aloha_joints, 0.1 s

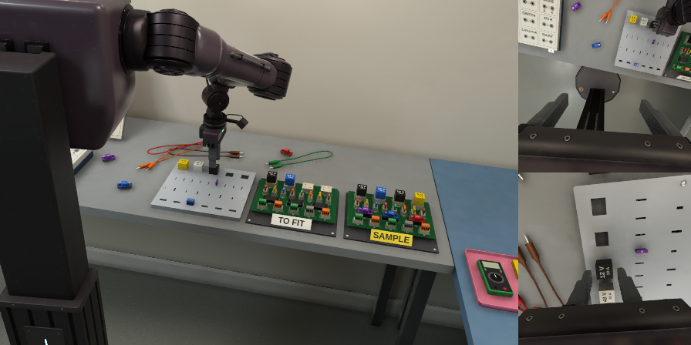R joints 57 42 -78 74 -72 -20 33, 501 -258 47, 0 0 -100, -99 12 0, 39. L joints 153 4 -112 118 -41 47 -147, 303 -53 415, 0 0 -100, 0 -100 0, 110. Torso joints 875. Base. Camera -820 -421 824, 85 1 -52, 5 -100 6
[2.676, 0.076, -1.948, 2.068, -0.713, 0.824, -2.558, 1.00, 0.988, 0.729, -1.355, 1.295, -1.258, -0.356, 0.583, 0.35, 0.875, 0.000, 0.000, 0.000]

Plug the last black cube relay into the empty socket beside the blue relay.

[2.676, 0.076, -1.949, 2.068, -0.713, 0.824, -2.559, 1.00, 0.981, 0.725, -1.358, 1.282, -1.245, -0.356, 0.572, 0.35, 0.875, 0.000, 0.000, 0.000]
